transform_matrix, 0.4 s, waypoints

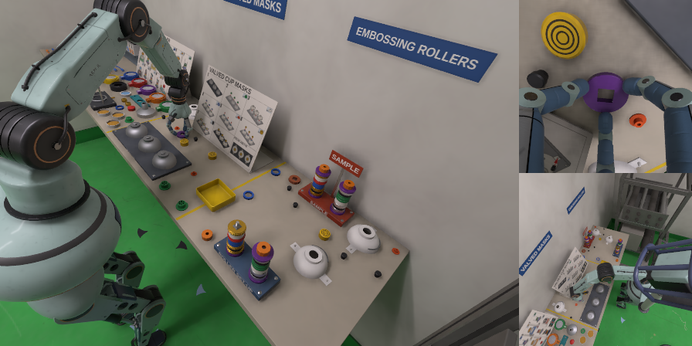R 478 303 19, 1 1 -100, -15 99 0, 43, tips 0 -29 146, 26 15 147, -26 15 146. Base. Camera -3 -640 678, 57 51 -65, 73 -67 11
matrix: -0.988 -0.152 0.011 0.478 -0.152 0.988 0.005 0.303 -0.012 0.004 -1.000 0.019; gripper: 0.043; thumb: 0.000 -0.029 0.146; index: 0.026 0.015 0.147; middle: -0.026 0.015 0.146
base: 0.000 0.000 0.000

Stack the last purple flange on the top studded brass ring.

matrix: -0.988 -0.152 0.011 0.478 -0.152 0.988 0.005 0.303 -0.011 0.003 -1.000 0.032; gripper: 0.024; thumb: 0.000 -0.020 0.143; index: 0.014 0.007 0.142; middle: -0.015 0.008 0.142
